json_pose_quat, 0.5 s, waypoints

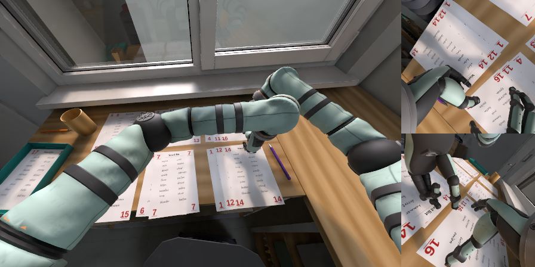R 585 -99 32, -16 3 -99, -16 99 6, 81, tips 13 -22 96, 17 100 97, 3 101 98. L 526 -110 43, 73 13 -67, 66 11 74, 16, tips 13 -19 105, 13 -60 105, 5 -37 62. Base. Head 6 36. Camera 237 8 451, 59 9 -80, 10 -99 -3
{"right": {"position": [0.585, -0.099, 0.032], "rotation": [0.080, 0.081, -0.993, -0.021], "gripper": 0.081, "thumb": [0.013, -0.022, 0.096], "index": [0.017, 0.100, 0.097], "middle": [0.003, 0.101, 0.098]}, "left": {"position": [0.526, -0.110, 0.043], "rotation": [0.262, 0.590, 0.697, 0.312], "gripper": 0.016, "thumb": [0.013, -0.019, 0.105], "index": [0.013, -0.060, 0.105], "middle": [0.005, -0.037, 0.062]}, "base": [0.000, 0.000, 0.000], "head": [0.107, 0.628]}

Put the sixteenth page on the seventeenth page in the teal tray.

{"left": {"position": [0.527, -0.110, 0.039], "rotation": [0.264, 0.590, 0.697, 0.311]}}
